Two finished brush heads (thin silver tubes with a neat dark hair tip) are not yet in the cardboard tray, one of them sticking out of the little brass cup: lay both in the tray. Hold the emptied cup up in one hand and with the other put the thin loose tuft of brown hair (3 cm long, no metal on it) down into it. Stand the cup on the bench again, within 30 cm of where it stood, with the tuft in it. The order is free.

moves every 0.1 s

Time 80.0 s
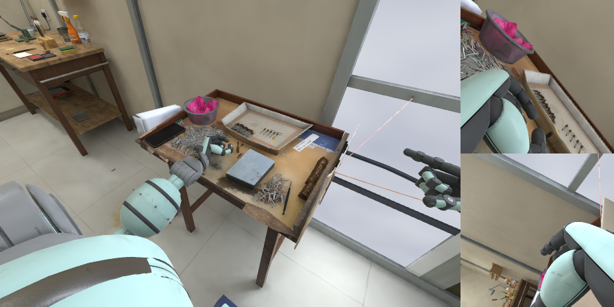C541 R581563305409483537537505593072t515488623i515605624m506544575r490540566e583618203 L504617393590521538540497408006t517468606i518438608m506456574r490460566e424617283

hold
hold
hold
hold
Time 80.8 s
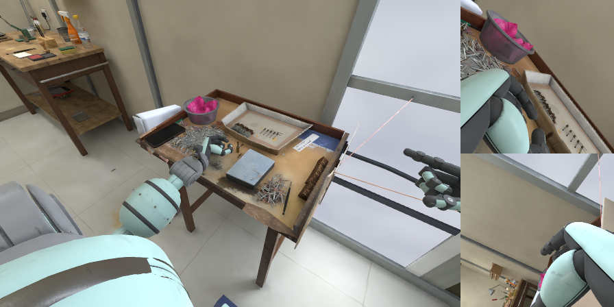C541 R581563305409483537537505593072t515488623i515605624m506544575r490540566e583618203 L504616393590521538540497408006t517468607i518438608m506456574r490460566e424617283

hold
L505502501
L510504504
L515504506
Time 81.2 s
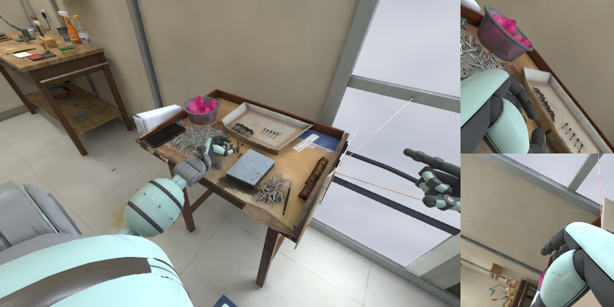C541 R581563305409483537537505593072t515488623i515605624m506544575r490540566e583618203 L506618395590521538540497408006t517468607i518438608m506456574r490460566e426618284

L515503506
L513503504
L509501503
L505499501
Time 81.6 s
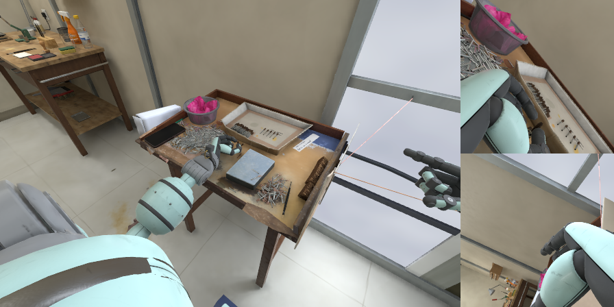C541 R581563305409483537537505593072t515488623i515605624m506544575r490540566e583618203 L512619397590521538540497408006t517468607i518438608m506456574r490460566e432619286

hold
hold
hold
Lt500496500i500503500
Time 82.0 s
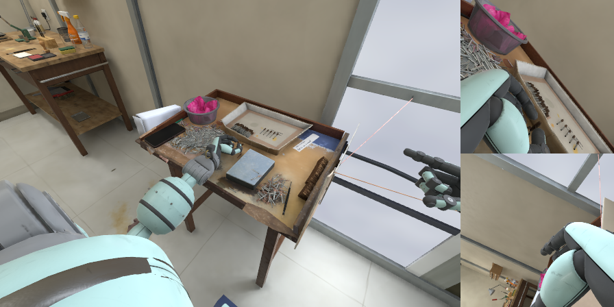C541 R581563305409483537537505593072t515488623i515605624m506544575r490540566e583618203 L512619397590521538540497408006t517468607i518438608m506456574r490460566e432619286

Lt500495500i501505500
hold
Li501505500
Lt500499500i500505500
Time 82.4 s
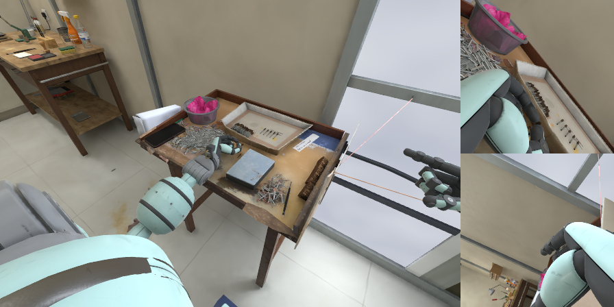C541 R581563305409483537537505593072t515488623i515605624m506544575r490540566e583618203 L512619397590521538540497408000t518463607i519444608m506456574r490460566e432619286

Lt500499500i500505500
Lt500498500i500504500
Lt500497500
Lt500500499i500501499
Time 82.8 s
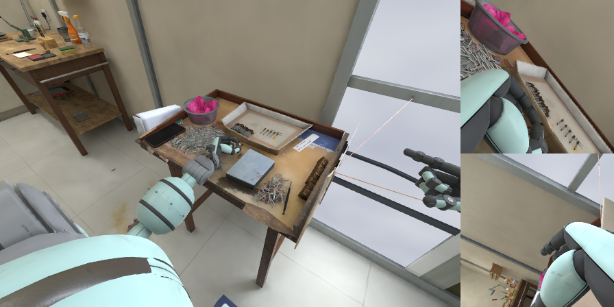C541 R581563305409483537537505593072t515488623i515605624m506544575r490540566e583618203 L512619397590521538540497408000t517462607i519447608m506457574r490460566e432619286

Lt500498498i500503498m500500499r500500499
Lm500500497r500500497
hold
Lm500500497r500500497
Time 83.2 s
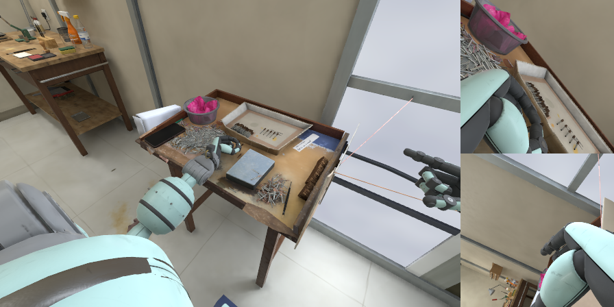C541 R581563305409483537537505593072t515488623i515605624m506544575r490540566e583618203 L512619397590521538540497408000t517462606i519448608m506456571r490460563e432619286

Lm500500497r500499498
Lr500499498
L500496500
L503490501
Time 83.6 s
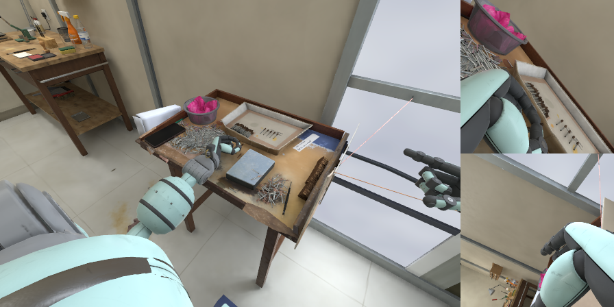C541 R581563305409483537537505593072t515488623i515605624m506544575r490540566e583618203 L512618397590521538540497408000t517462606i519448608m506456569r490459561e432619286

L506480502
L509471503
L513470505501503504500
L517476506502508512500
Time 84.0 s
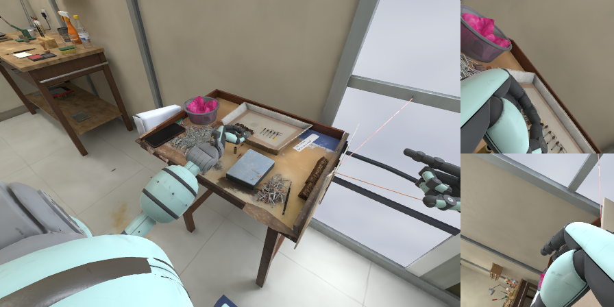C541 R581563305409483537537505593072t515488623i515605624m506544575r490540566e583618203 L517608399590524536537499407000t517462606i519448608m506456569r490459561e434618292

L519486507502512519500e484468553
L519495508502515524500
L520500508502516526500
L520501507503516526500
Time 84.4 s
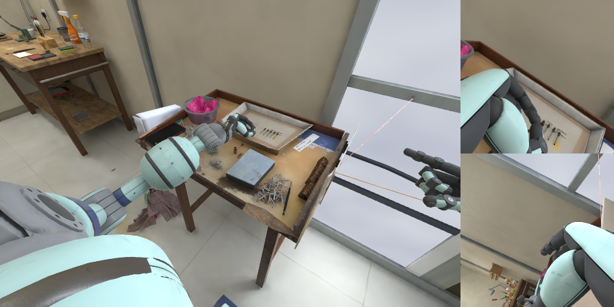C541 R581563305409483537537505593072t515488623i515605624m506544575r490540566e583618203 L526607402582553519515512402000t517462606i519448608m506456569r490459561e426603312

L520501507503516526500
L520500507503516526500
L521500507502516526500
L523500506502516526500
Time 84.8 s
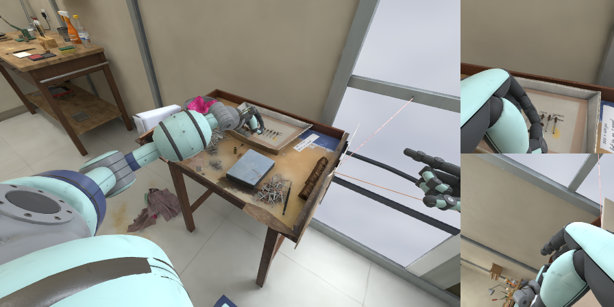C541 R581563305409483537537505593072t515488623i515605624m506544575r490540566e583618203 L533609404563577507491516402000t517462606i519448608m506456569r490459561e431588328

L524500505503516526500
L524500505503516526500
L524501505503516526500
L524501505503516525500
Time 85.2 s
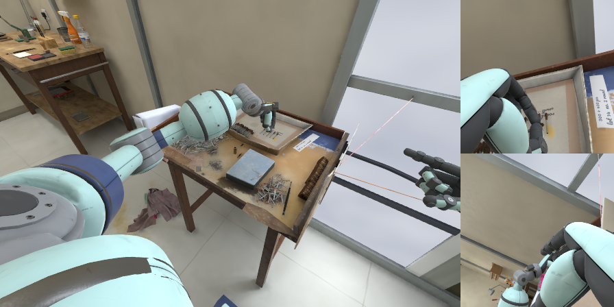C541 R581563305409483537537505593072t515488623i515605624m506544575r490540566e583618203 L543611407526596499460510409000t517462606i519448608m506456569r490459561e447578337

L523509504502515524500
L519520503502513521500
L513530501502509514500
L505534499501504507500
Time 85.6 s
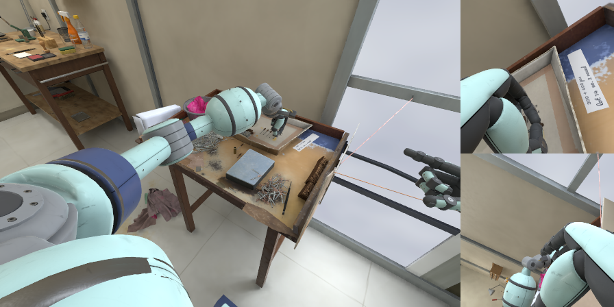C541 R581563305409483537537505593072t515488623i515605624m506544575r490540566e583618203 L550620409500600499444499417000t517462606i519448608m506456569r490459561e465573340

L499530498
L498522497
L499513498501500499500
L499505498
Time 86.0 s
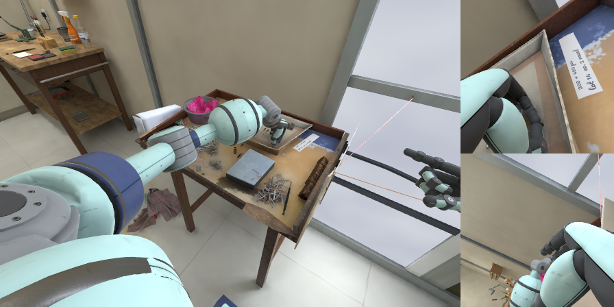C541 R581563305409483537537505593072t515488623i515605624m506544575r490540566e583618203 L550629409500600500444500417000t517462606i519449607m506456569r490459561e468577338

hold
hold
hold
hold
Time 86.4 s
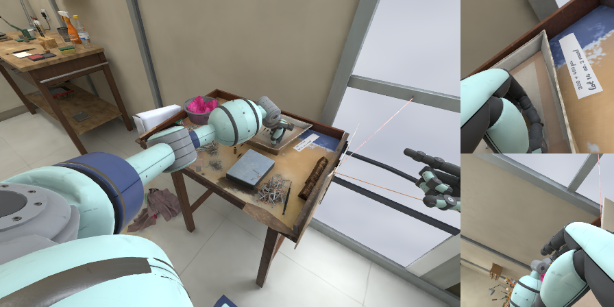C541 R581563305409483537537505593072t515488623i515605624m506544575r490540566e583618203 L550629409500600500444500417000t517462606i519448607m506456569r490459561e468577338

Lt500499500
Li500501500
Lt500501500i500499500
hold
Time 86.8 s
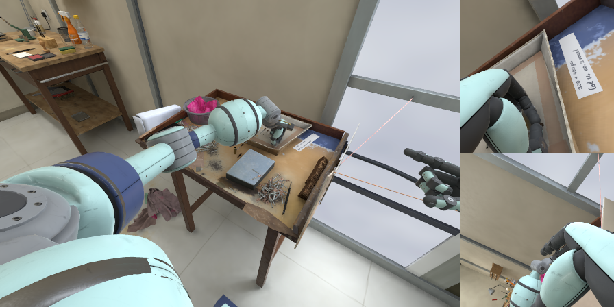C541 R581563305409483537537505593072t515488623i515605624m506544575r490540566e583618203 L550629409500600500444500417000t517462606i519448607m506456569r490459561e468577338

Lt500502500i500498500
hold
Lt500503500i499496501
Lt500507500i498489501m500500502r500500502
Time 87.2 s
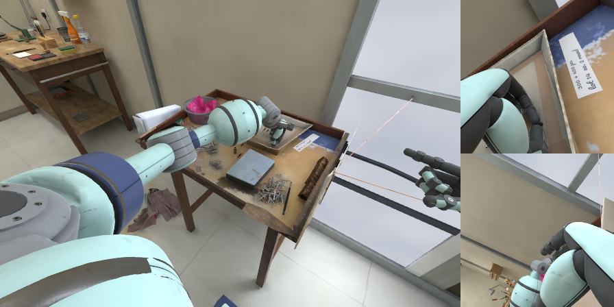C541 R581563305409483537537505593072t515488623i515605624m506544575r490540566e583618203 L550629409500600500444500417000t517465606i519446607m506456569r490459561e468577338

Lt500510501i498484500r500501503
Li498484500m500501503r500501504
Lt500503501i498488500m500500502
Lm500500503r500500502
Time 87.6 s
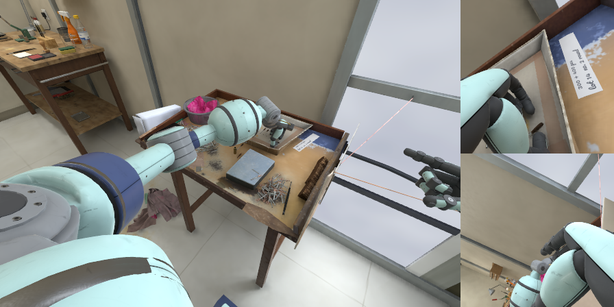C541 R581563305409483537537505593072t515488623i515605624m506544575r490540566e583618203 L550629409500600500444500417015t517473607i517428607m506457572r490460565e468577338

Lt500499500i500502501
Lt500498499i500503500m500500501
L499498498m500500498r500500498
L499492498m500500497r500500497
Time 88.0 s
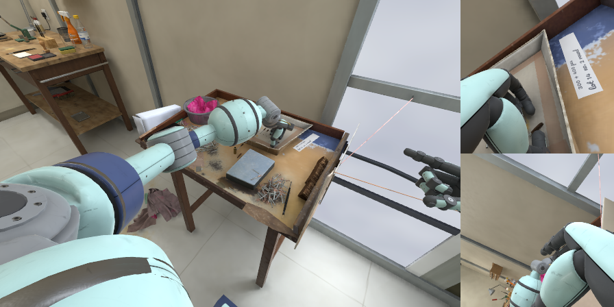C541 R581563305409483537537505593072t515488623i515605624m506544575r490540566e583618203 L550629409500600500444500417013t517471606i517430607m506457572r490459565e468577338

L499483498i500501500m500500497r500500497
L499473498m500500497r500500497
L497467498500499499500t500502501i500500501m500500504r500500503
L485465495499495495500i500501501
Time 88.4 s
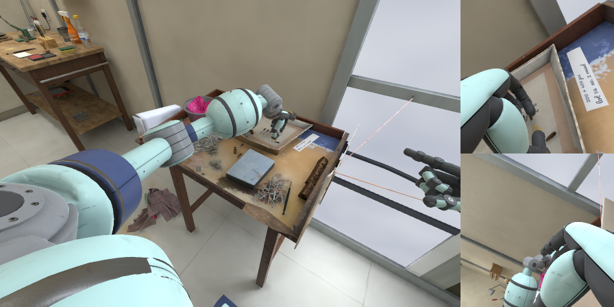C541 R581563305409483537537505593072t515488623i515605624m506544575r490540566e583618203 L549618409501600500445501416013t517472606i517431608m506457572r490460564e466574339

L471470491497490491500t500499500i500502500m500500503r500500502e470497503
L455482487496485486500t500501500i500501500m500499501r500500501
L446491484496481482500t500500499i500501500
L441498482495479480500t500498499i500502499m500500498r500500499
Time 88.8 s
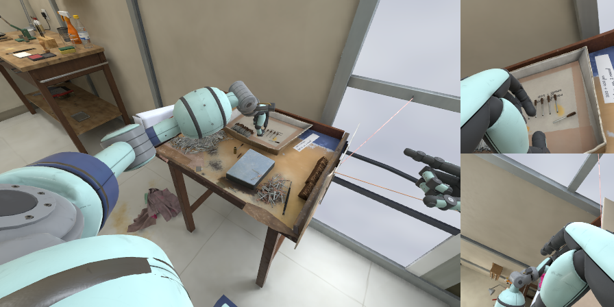C541 R581563305409483537537505593072t515488623i515605624m506544575r490540566e583618203 L531611403523597498466506406013t517472606i517432608m506456574r490460566e443576338

L442499482495479480500t500501500i500501500m499500500r500500501
L442500482495479480500t500499500i500502499m500500499r500500499
L442500482495480480500t500501501i500500501m500500501r500500501
L446504483496481482500
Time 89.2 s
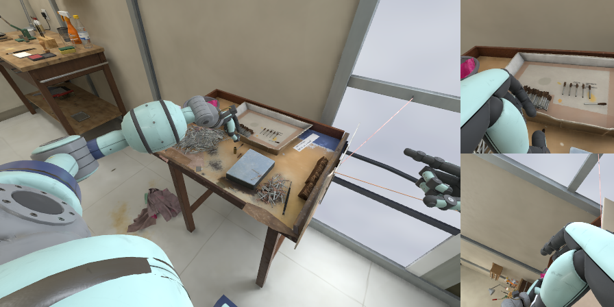C541 R581563305409483537537505593072t515488623i515605624m506544575r490540566e583618203 L509610397550587502496505400011t517471606i517434608m506457573r490460565e414575327

L454509484496482484500m500500501
L470520488497487488500e481500484
L484529493498492492500
L495529496499496496500
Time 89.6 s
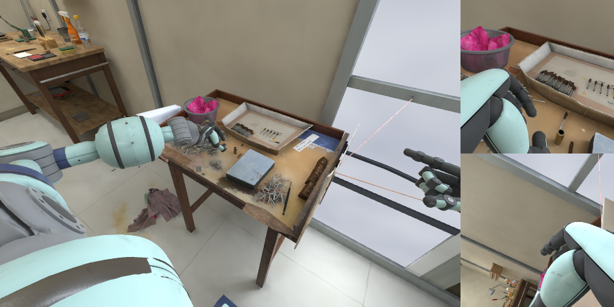C541 R581563305409483537537505593072t515488623i515605624m506544575r490540566e583618203 L499619393562578508513500401012t517472607i517433608m506457574r490460566e401572319

L501521498
L501510499500499500500
L500503498
hold
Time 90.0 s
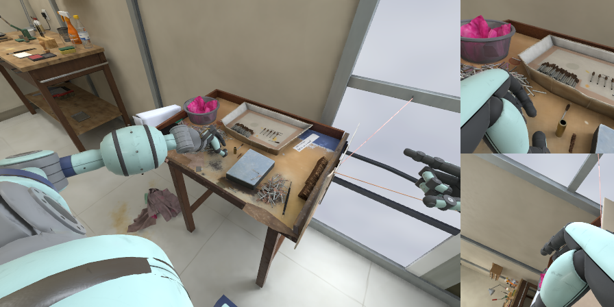C541 R581563305409483537537505593072t515488623i515605624m506544575r490540566e583618203 L500623393562578509514500401012t517472607i517433608m506457574r490460566e402577317

hold
L505502499
L511505500
L516507501
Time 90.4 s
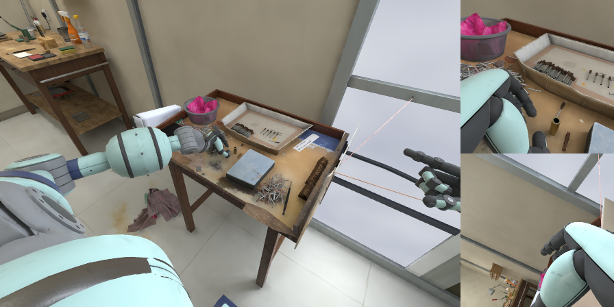C541 R581563305409483537537505593072t515488623i515605624m506544575r490540566e583618203 L503625393562578509514500401012t517472607i517433608m506457574r490460566e405579318

L517506502
L515505500
L510503500
L504501500
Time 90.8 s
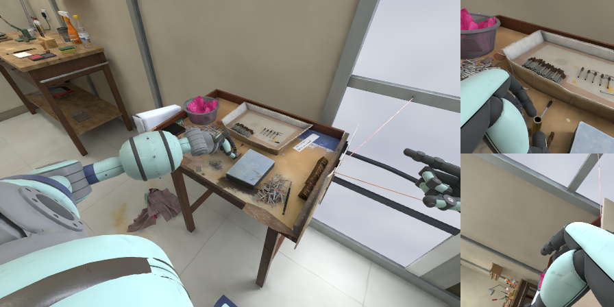C541 R581563305409483537537505593072t515488623i515605624m506544575r490540566e583618203 L509627394562578509514500401012t517472607i517433608m506457574r490460566e410585319

hold
L499499498
hold
Lt500498500i500502500
Lt500495500i500506500
hold
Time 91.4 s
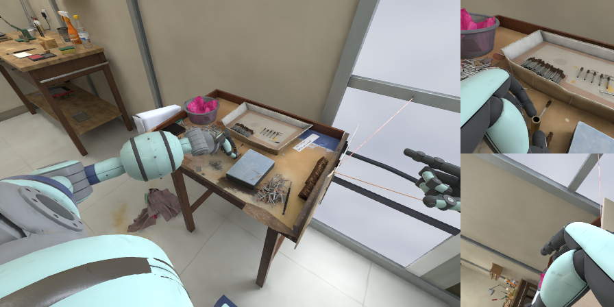C541 R581563305409483537537505593072t515488623i515605624m506544575r490540566e583618203 L509627394562578509514500401009t517470607i517435608m506457574r490460566e411585319

Li501506500
Li501506500
Lt500499500i501506500
Lt500498500i500506500
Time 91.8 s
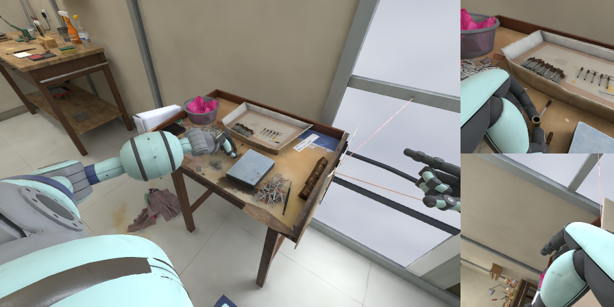C541 R581563305409483537537505593072t515488623i515605624m506544575r490540566e583618203 L509627394562578509514500401003t517467607i518442609m506457574r490460566e411585319

Lt500501499i500501499
Lt501498498i501503497m500500499r500500499
Lt501497498m500500497r500500497
Lt501496498i501504498
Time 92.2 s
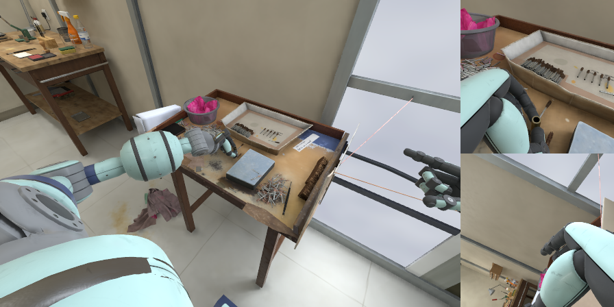C541 R581563305409483537537505593072t515488623i515605624m506544575r490540566e583618203 L509627394562578509514500401001t518466606i519444608m506456573r490459565e411585319

Lt500497499m500500497r500500497
L499499499m500500497r500500497
Lm500500497
Lm500500497r500500497
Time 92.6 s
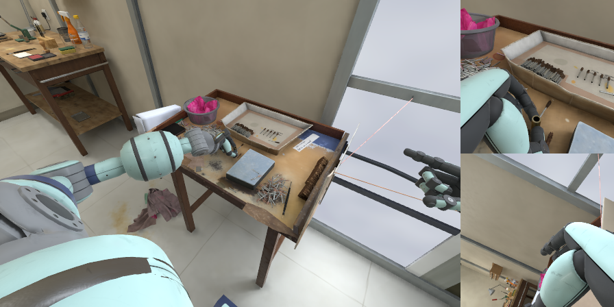C541 R581563305409483537537505593072t515488623i515605624m506544575r490540566e583618203 L509627394562578509514500401001t518466606i519444608m506456569r490459561e411585319

L499498499
L499494499i500505498m500500497r500499498
L498488498500501500500
L493485492500502500500
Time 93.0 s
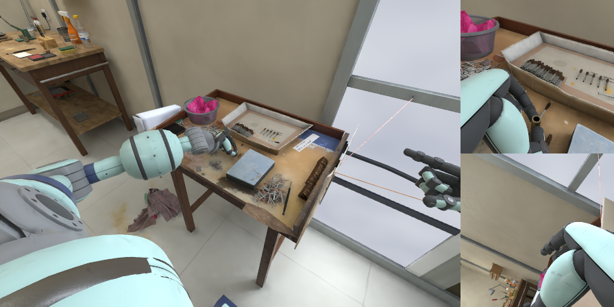C541 R581563305409483537537505593072t515488623i515605624m506544575r490540566e583618203 L509625394562578508513500401001t518466606i518444608m506456565r490459558e410584319

L486485485500504500500m500499499r500499499
L478491477500506500500
L473496471500507500500e474472494
L472499468500508499500e474466494
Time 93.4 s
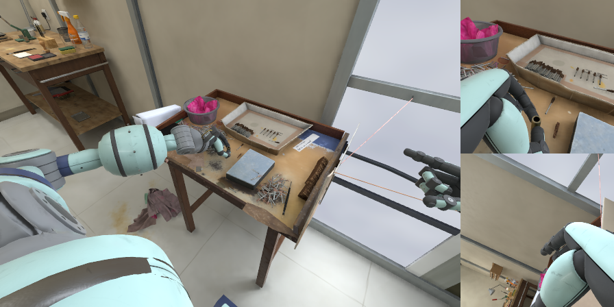C541 R581563305409483537537505593072t515488623i515605624m506544575r490540566e583618203 L502621386562578504506500400001t518466606i518444608m506455564r490458558e400573317

L473501470500508500500
L478508476500506500500
L485514484500503500500
L491515491
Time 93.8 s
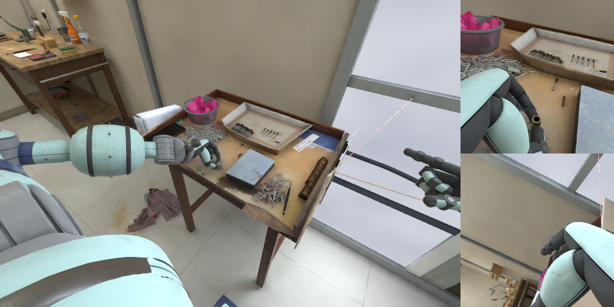C541 R581563305409483537537505593072t515488623i515605624m506544575r490540566e583618203 L494624376563578498497500400001t518466606i518444608m506455564r490458558e392561314

L495511496
L497506498500500500500
hold
hold
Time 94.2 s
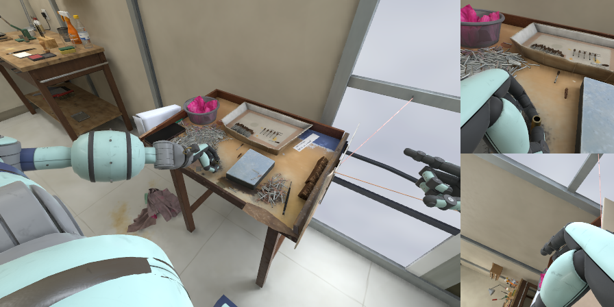C541 R581563305409483537537505593072t515488623i515605624m506544575r490540566e583618203 L493627376563578498496500400001t518466606i519444608m506455564r490458558e392563313

L497500498
Lt500498499i501503498
Lt500499500i500501500
Lt500501500i500499500
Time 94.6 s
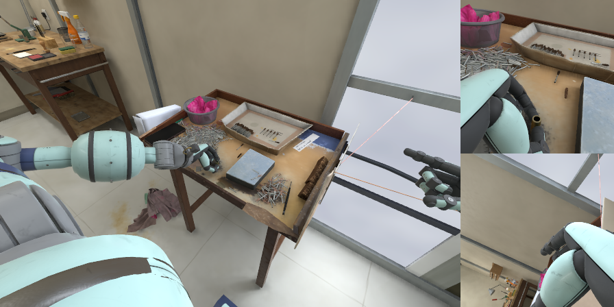C541 R581563305409483537537505593072t515488623i515605624m506544575r490540566e583618203 L493627376563578498496500400001t518466606i519444608m506455564r490458558e392563313

hold
Lt500501500i500499500
Lt500502500i500499500
Lt500504500i500497500
Lt500507500i499492499m500501503r500501502
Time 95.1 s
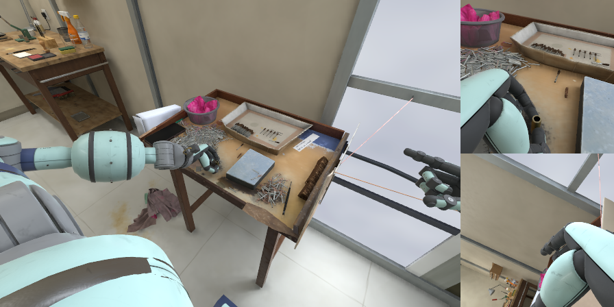C541 R581563305409483537537505593072t515488623i515605624m506544575r490540566e583618203 L493627376563578498496500400004t518468606i518442609m506455564r490458558e392563313

Lt500505500m500501506r500501505
Lt499501500m500501507r500502506
L497498498m500500506r500501505
L495492497t500498500r500501504
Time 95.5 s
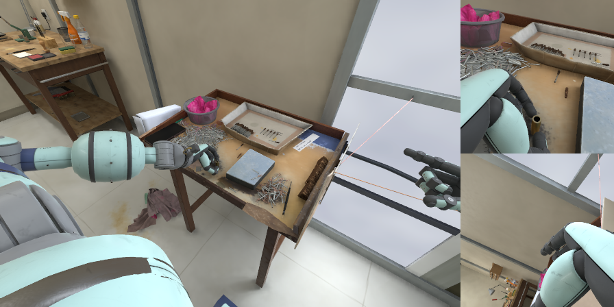C541 R581563305409483537537505593072t515488623i515605624m506544575r490540566e583618203 L493627376563578498496500400012t517473606i518435608m506457571r490460563e392563313

L493485497m500500502
L492476497
L494471499500498502500m500500501
L501475506498491506500
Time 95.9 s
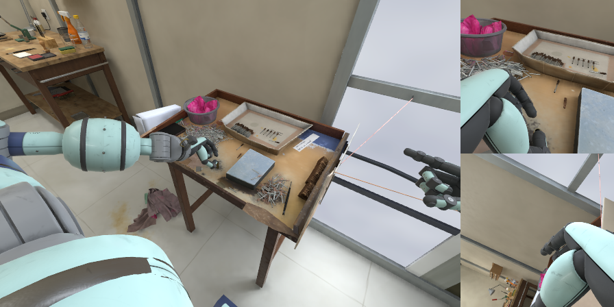C541 R581563305409483537537505593072t515488623i515605624m506544575r490540566e583618203 L493619376562578498497500400011t518472606i517434608m506457574r490460566e391553315

L509484512495484510500
L515493514493481513500
L517497515493480514500
L517497517493479515500
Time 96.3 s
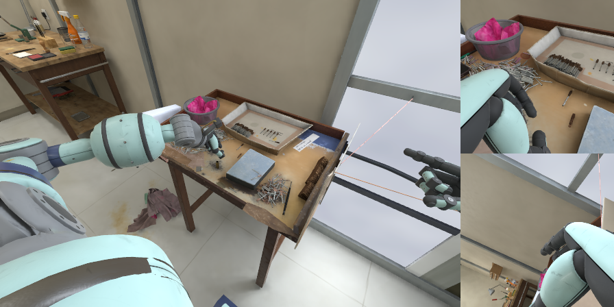C541 R581563305409483537537505593072t515488623i515605624m506544575r490540566e583618203 L497615382547588505523493403011t518471606i517434608m506457574r490460566e403573320

L517497519493478516500
L517496520493477517500
L517497520493476517500
L516497520494477516500
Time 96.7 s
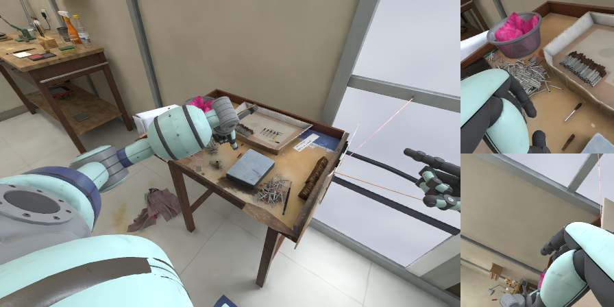C541 R581563305409483537537505593072t515488623i515605624m506544575r490540566e583618203 L504615391524597506555492417011t518471606i517434608m506457574r490460566e431585330

L514498519494478515500e573493521
L511498516495481513500
L509500513496485511500
L506505508497489507500
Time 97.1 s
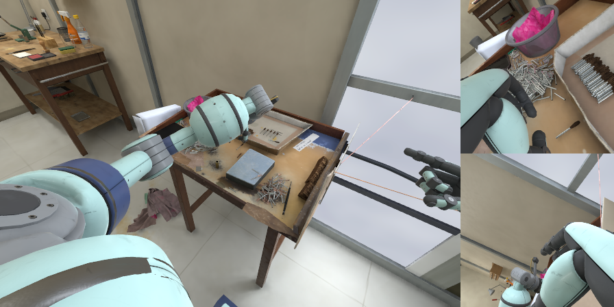C541 R581562305409483537537505593072t515488623i515605624m506544575r490540566e583618203 L509615398504600502576498435011t518471606i517434608m506457574r490460566e455581336

L503510504498493504500
L501509501500497502500
hold
hold
